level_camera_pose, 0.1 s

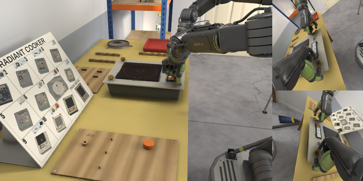R 195 431 1074, 0 100 0, -59 1 -81, 20, tips 17 22 106, 17 72 107, 6 43 74, -10 39 65, -22 39 58. L 155 429 864, 0 100 0, 9 0 -100, 20, tips 17 -22 106, 17 -72 108, 6 -44 74, -10 -40 64, -21 -39 58. Base. Camera 506, 0 47 88, 100 0 0
R549608519500600500441501419020t500500500i500500500m500500500r500500500l500500500 L539607466500600500509500400020t500500500i500500500m500500500r500500500l500500500 B500500500

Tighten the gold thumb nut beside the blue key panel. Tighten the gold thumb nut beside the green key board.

R549608518500600500464500407020i501500500m500500499r500500501l500500501 L539607466500600499534499406020m500500499r500500501l501500501
